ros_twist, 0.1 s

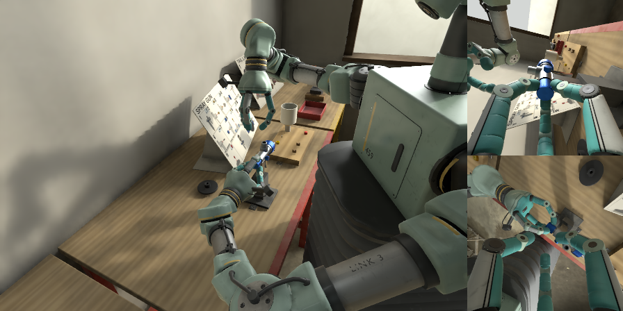R 359 -227 283, 10 37 -92, -45 -81 -38, 38, tips 0 -27 146, 23 14 146, -23 13 147. L 357 -191 166, -48 -88 -1, -59 33 -74, 20, tips 0 18 145, 15 -9 145, -16 -8 145. Base. Camera 412 449 644, 1 -82 -57, -100 3 -6

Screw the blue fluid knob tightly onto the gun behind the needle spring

right_twist: {linear: {x: 0.000, y: 0.000, z: 0.000}, angular: {x: 0.00, y: 0.00, z: 0.00}}
right_gripper: {position: 0.038}
right_thumb: {thumb_x: 0.000, thumb_y: 0.000, thumb_z: 0.000}
right_index: {index_x: 0.000, index_y: 0.000, index_z: 0.000}
right_middle: {middle_x: 0.000, middle_y: 0.000, middle_z: 0.000}
left_twist: {linear: {x: -0.002, y: 0.006, z: -0.004}, angular: {x: -1.06, y: -1.95, z: 0.02}}
left_gripper: {position: 0.005}
left_thumb: {thumb_x: 0.000, thumb_y: -0.006, thumb_z: -0.010}
left_index: {index_x: 0.000, index_y: 0.000, index_z: 0.000}
left_middle: {middle_x: 0.000, middle_y: 0.000, middle_z: 0.000}
cmd_vel: {linear: {x: 0.000, y: 0.000}, angular: {z: 0.00}}
